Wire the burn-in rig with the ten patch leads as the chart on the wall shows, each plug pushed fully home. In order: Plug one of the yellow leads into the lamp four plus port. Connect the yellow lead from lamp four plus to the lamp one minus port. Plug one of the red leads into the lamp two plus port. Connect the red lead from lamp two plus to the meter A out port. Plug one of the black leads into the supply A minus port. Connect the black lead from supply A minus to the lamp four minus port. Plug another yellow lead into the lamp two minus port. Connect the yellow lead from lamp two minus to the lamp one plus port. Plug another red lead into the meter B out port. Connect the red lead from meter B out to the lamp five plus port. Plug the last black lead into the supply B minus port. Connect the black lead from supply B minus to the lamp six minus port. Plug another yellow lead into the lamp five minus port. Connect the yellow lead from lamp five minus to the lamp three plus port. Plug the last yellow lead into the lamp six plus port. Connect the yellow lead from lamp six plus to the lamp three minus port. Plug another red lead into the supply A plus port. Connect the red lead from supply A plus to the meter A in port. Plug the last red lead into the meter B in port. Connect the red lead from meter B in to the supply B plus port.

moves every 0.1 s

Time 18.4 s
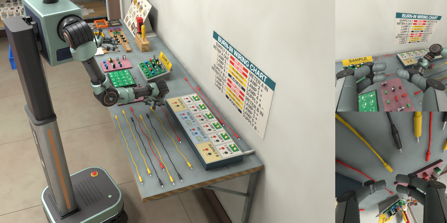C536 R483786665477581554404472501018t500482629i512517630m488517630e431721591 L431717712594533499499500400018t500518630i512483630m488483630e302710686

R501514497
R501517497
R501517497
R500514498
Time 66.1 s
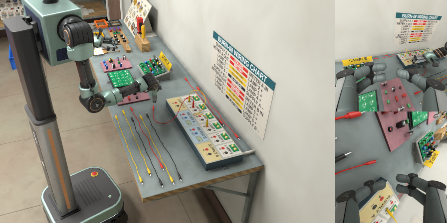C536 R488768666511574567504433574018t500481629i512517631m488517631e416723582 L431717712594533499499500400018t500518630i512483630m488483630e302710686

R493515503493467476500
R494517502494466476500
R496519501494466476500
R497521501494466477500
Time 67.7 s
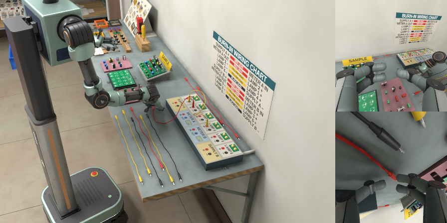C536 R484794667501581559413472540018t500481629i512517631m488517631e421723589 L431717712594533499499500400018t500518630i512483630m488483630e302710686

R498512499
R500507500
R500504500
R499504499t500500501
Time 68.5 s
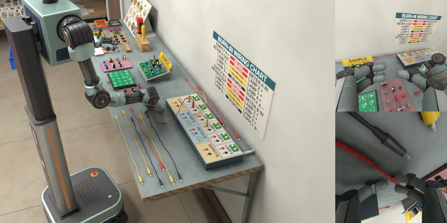C536 R485796666503581559412474540010t500486629i512514631m488513631e422723590 L431717712594533499499500400018t500518630i512483630m488483630e302710686

Rt500503501i500495500m500495500
Rt500503501i500495500m500495500
R496503500500500502500t500504500i500495500m500495500
Rt500504500i500495500m500495500
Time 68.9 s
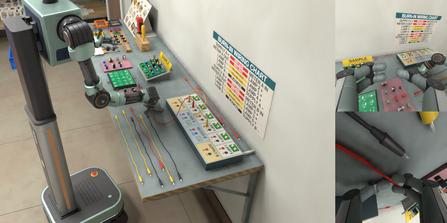C536 R484796667502581559412473540001t500489630i512509630m488508631e422723590 L431717712594533499499500400018t500518630i512483630m488483630e302710686

Rt500504500i500495500m500496500
Rt500502498i500498499m500498498
Rt500508494i500494497m500495496
Rt500513489i500490494m500491493
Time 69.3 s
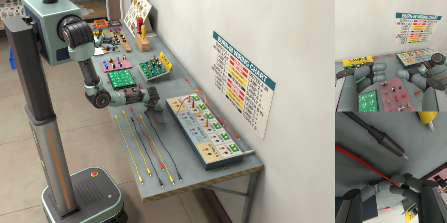C536 R484796667501581559413472540000t500492628i512508629m488503628e422723590 L431717712594533499499500400018t500518630i512483630m488483630e302710686

Rt500514489i500488493m500491494
R499499498t500512492i500487494m500492496
R499493498
R500486498t500511493i500488495m500494497
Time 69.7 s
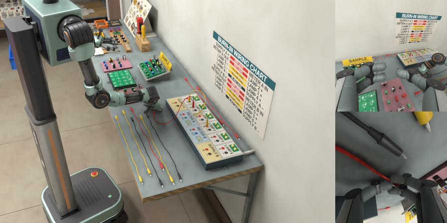C536 R484795667501581559413472540000t500494628i512507629m488500627e421723590 L431717712594533499499500400018t500518630i512483630m488483630e302710686

R500479499t500508495i500491497m500496499
R499478499t500505497i500493498m500499500
R499480500
R499485500t500506496m500498499
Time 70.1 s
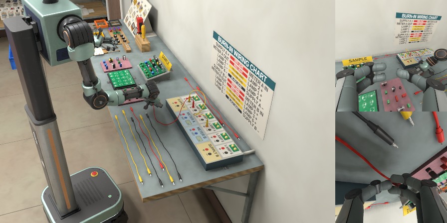C536 R484787667501581559413472540000t500493629i512507630m488501628e419723588 L431717712594533499499500400018t500518630i512483630m488483630e302710686

hold
hold
hold
hold
R500485499
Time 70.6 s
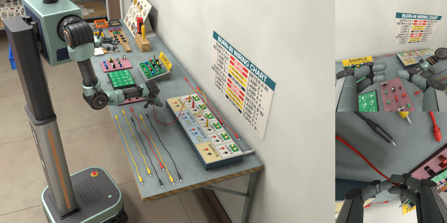C536 R484786667501581559413472540000t500493629i512507630m488501629e419723588 L431717712594533499499500400018t500518630i512483630m488483630e302710686

R502470498
R505459496500502503500
R508453493501506507500
R512457490501514514500t500508495i500491496m500496498
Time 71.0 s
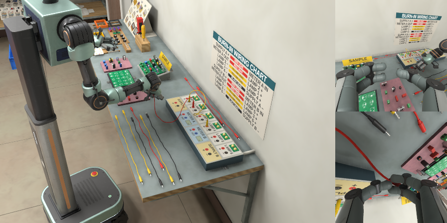C536 R486773666500581559414470542000t500493629i512507630m488501629e420723586 L431717712594533499499500400018t500518630i512483630m488483630e302710686

R514468487501520521500t500510494i500490495m500495497
R516478487501523525500t500511492i500489494m500494496
R516483487501525526500t500513491i500487493m500493495
R515487487501525525500t500514490i500486492m500491495
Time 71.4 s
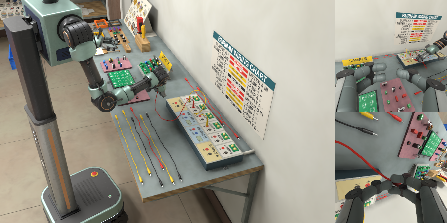C536 R492760660493579561448445565000t500494629i512507631m488500628e431721580 L431717712594533499499500400018t500518630i512483630m488483630e302710686

R514490487501525525500t500515489i500485491m500491494
R514491487501525525500
R514493487500525525500
R515495488500525524500
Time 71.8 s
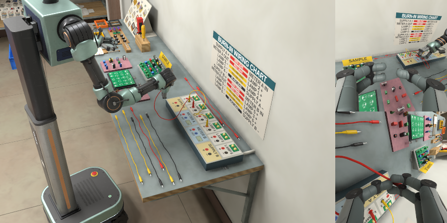C536 R498757655488575565496434575000t500494629i512507631m488499628e439718573 L431717712594533499499500400018t500518630i512483630m488483630e302710686

R515496488501526525500
R514497487501526525500
R514497487501525524500
R515497487502525525500
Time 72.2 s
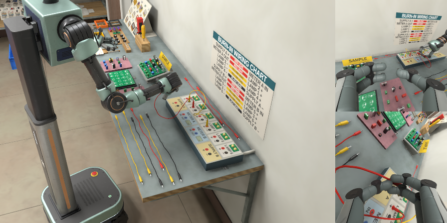C536 R505755650488569571546441566000t500494629i512507631m488499628e444715567 L431717712594533499499500400018t500518630i512483630m488483630e302710686

R515498487503525525500
R514499487503525525500
R514499487503525526500
R515500487504524526500
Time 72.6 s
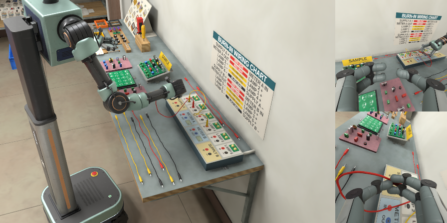C536 R511755645490562578584463540000t500494629i512507631m488499628e447712562 L431717712594533499499500400018t500518630i512483630m488483630e302710686

R515500487505524525500
R514501487505524525500
R513501487506523525500
R513502487506523525500
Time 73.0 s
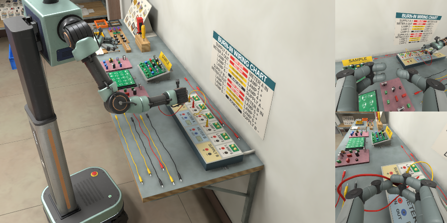C536 R517755640496554584599491510000t500494629i512507631m488499628e448710558 L431717712594533499499500400018t500518630i512483630m488483630e302710686

R514503486507523526500t500513490i500486492m500493495
R514504486508522526500t500514490i500485492m500492495
R513505486509521525500t500515488i500485491m500492494
R512507487509521525500
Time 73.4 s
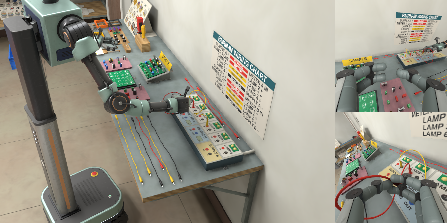C536 R524757634507544590591534477000t500494629i512507631m488499628e449709555 L431717712594533499499500400018t500518630i512483630m488483630e302710686

R511510487510521525500t500512491i500487493m500494496
R507516490508516519500t500509494i500489495m500496498
R501522495506511513500i500490495m500497498
R498523499503506507500t500507495i500491496m500498498
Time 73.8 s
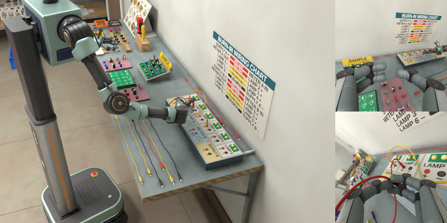C536 R528764630517536592570562463000t500494630i512507631m488499629e448710557 L431717712594533499499500400018t500518630i512483630m488483630e302710686

R497521501
R498512501m500497498
R498504500
hold
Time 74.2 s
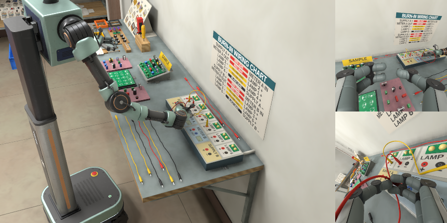C536 R528770630518536592568563462000t500494630i512507631m488500629e449711561 L431717712594533499499500400018t500518630i512483630m488483630e302710686

hold
hold
hold
R501501501501500500500
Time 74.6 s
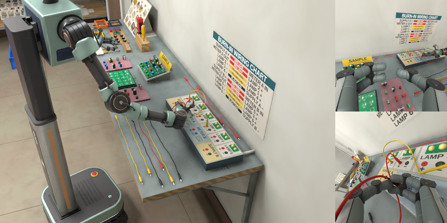C536 R527770630518536592568563462000t500494630i512507631m488500629e449711561 L431717712594533499499500400018t500518630i512483630m488483630e302710686

R502503503502500500500
R501505502
R499506501
R499505500
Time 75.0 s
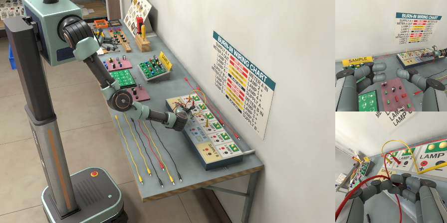C536 R528772631518534592568564463000t500494630i512507631m488500629e451711564 L431717712594533499499500400018t500518630i512483630m488483630e302710686

R499506499
R499505499
R499506500
Rt500510493i500490494m500495497
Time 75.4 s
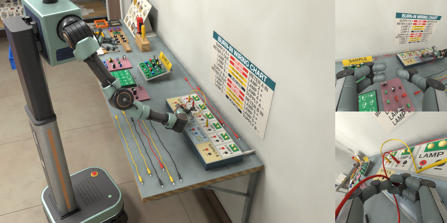C536 R528774631518533593568564464000t500493630i512506631m488499629e452711566 L431717712594533499499500400018t500518630i512483630m488483630e302710686

Rt500512492i500489493m500494496
Rt500513491i500488493m500494496
Rt500515490i500487492m500493495
Rt500517488i500485491m500491494
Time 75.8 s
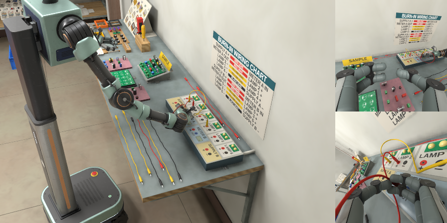C536 R528774631518534592568564464000t500493630i512506631m488499629e453711567 L431717712594533499499500400018t500518630i512483630m488483630e302710686

R498501498
R498497498
R499493498
R499489499t500515489i500486491m500493494
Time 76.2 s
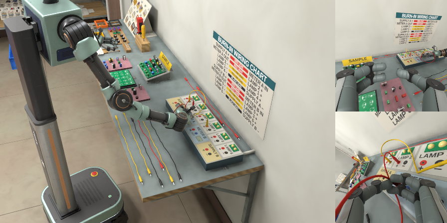C536 R528772631518534592568564463000t500494630i512506631m488498629e451711565 L431717712594533499499500400018t500518630i512483630m488483630e302710686

R499491500t500512491i500488493m500495496
Rt500508494i500491495m500498498
hold
hold
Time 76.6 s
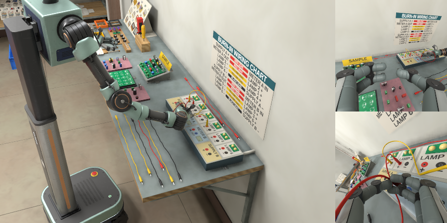C536 R528771631518534592568564463000t500493630i512506632m488499629e450711563 L431717712594533499499500400018t500518630i512483630m488483630e302710686

hold
hold
R498500499502499498500
R498502498503499497500
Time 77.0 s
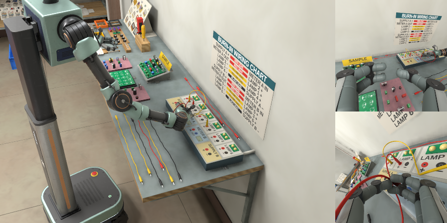C536 R528771631518532593569563465000t500494630i512506632m488499629e450711564 L431717712594533499499500400018t500518630i512483630m488483630e302710686

R499503499
R499503500
R499504500
R499505500
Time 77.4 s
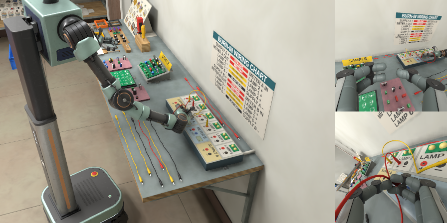C536 R528773631518531593570563466000t500494630i512506632m488499629e452711566 L431717712594533499499500400018t500518630i512483630m488483630e302710686

R499506500
R499506500
hold
Rt500509494i500490495
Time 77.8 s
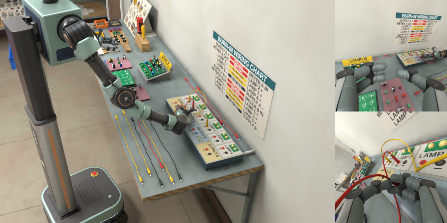C536 R528775631518531593570563466000t500493630i512506632m488499629e454710568 L431717712594533499499500400018t500518630i512483630m488483630e302710686

Rt500511493i500489494m500495497
Rt500512492i500488493m500494496
R498501499498500500500t500514489i500486491m500492494
R498502499491499502500t500516488i500485490m500491493
R498503498484499503500t500516487i500484490m500491493
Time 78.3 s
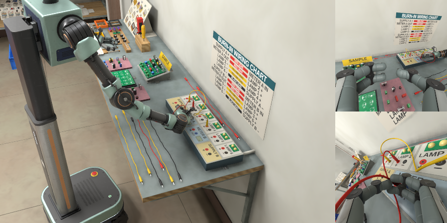C536 R528775631517535592569562463000t500494630i512506632m488498629e452711567 L431717712594533499499500400018t500518630i512483630m488483630e302710686

R499503497479500504500
R500502497480501504500
R501504496487501502500
R500507496
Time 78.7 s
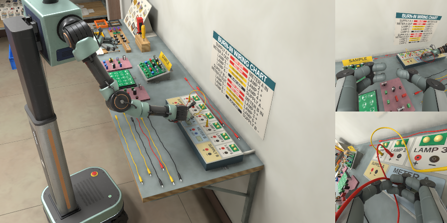C536 R528776631515558580567554449000t500493630i512506631m488498629e450711563 L431717712594533499499500400018t500518630i512483630m488483630e302710686

R500510496
R500512496
R500514495
R499513496
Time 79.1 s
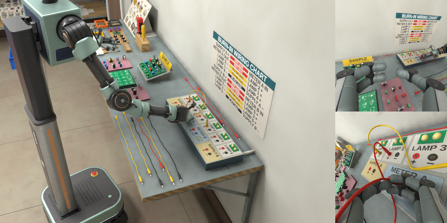C536 R529778630515558580567554449000t500493630i512505631m488497629e451711565 L430717712595533499499500400018t500518630i512483630m488483630e302710686

R499511496
hold
R499511496
hold
R499510496
R499504498499500500500
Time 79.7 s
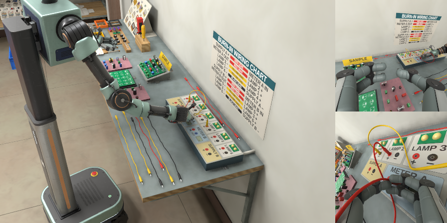C536 R529778630515558580567554449000t500492629i512505630m488497628e451711565 L430717712595533499499500400018t500518630i512483630m488483630e302710686

R499499499500500500500t500517488i500486492m500493494
R499498499t500511492i500492494m500499497
R499498499t500499498i500503498m500511501
Rt500490501i500511500m500515501
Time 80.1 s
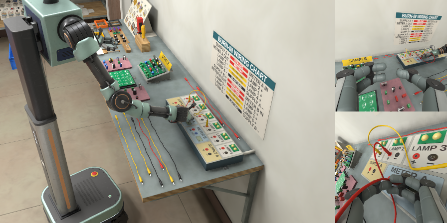C536 R529778630515557580567554449000t500493629i512506630m488499628e450712564 L431717712594533499499500400018t500518630i512483630m488483630e302710686

R499498499t500488501i500512500
Rt500488502i500511501m500512502
Rt500496500i500505501
Ri500501500m500505501
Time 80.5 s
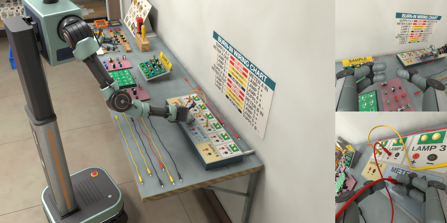C536 R529778630515558580567554449018t500481630i512518631m488514630e450712563 L431717712594533499499500400018t500518630i512483630m488483630e302710686

hold
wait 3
R499499499
R499499498
R499499497
